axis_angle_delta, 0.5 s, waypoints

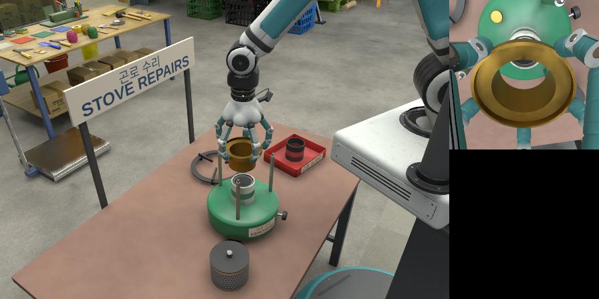R 367 326 921, 0 0 -100, -73 68 0, 103, tips 0 -61 147, 57 -19 147, 35 47 146, -34 47 146, -56 -19 146. Base. Camera -316 791 1476, 71 -42 -56, -52 -85 -2

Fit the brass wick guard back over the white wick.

position: 0.0 -0.4 -7.2; rotation: 0.58 -0.78 -0.23 0.2; gripper: 8.8; thumb: 0.0 1.3 -0.1; index: -2.2 0.9 -0.3; middle: -1.5 -1.9 -0.4; ring: 1.4 -1.9 -0.3; little: 2.3 0.8 -0.4
base: 0.0 0.0 0.0
